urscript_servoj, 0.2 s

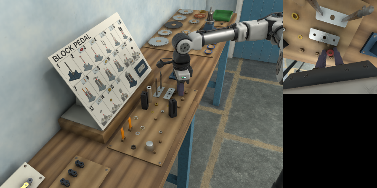R joints 86 83 -98 122 80 -87 6, 608 -166 16, 0 0 -100, 51 -86 0, 24. Torso joints 687. Camera 354 624 643, 39 -69 -61, -89 -45 -7
servoj([1.4984, 1.4525, -1.7069, 2.1304, 1.3981, -1.5233, 0.1041])
rq_move(200)
set_torso([0.687])

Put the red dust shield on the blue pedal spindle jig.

servoj([1.5026, 1.4890, -1.6424, 2.1273, 1.4631, -1.5573, 0.0097])
rq_move(206)
